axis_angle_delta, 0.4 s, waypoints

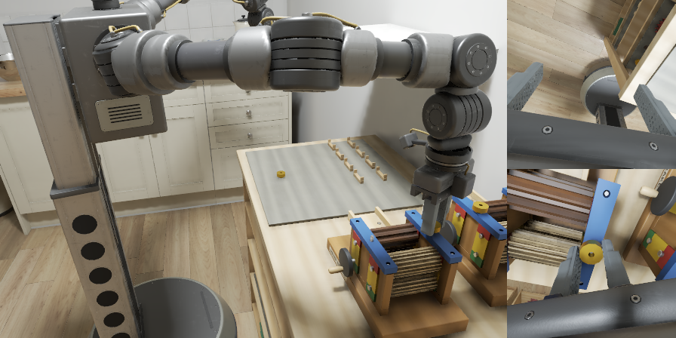R 538 -616 157, 0 0 -100, 95 32 0, 26. L 552 310 220, 0 0 -100, 0 -100 0, 110. Base. Camera 68 -1049 575, 27 85 -46, 95 -32 -5

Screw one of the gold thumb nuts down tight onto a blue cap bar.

right position: -0.1 0.0 0.0; rotation: 0.00 -0.02 -1.00 1.6; gripper: 4.1
left position: 0.0 0.0 0.0
base: 0.0 0.0 0.0
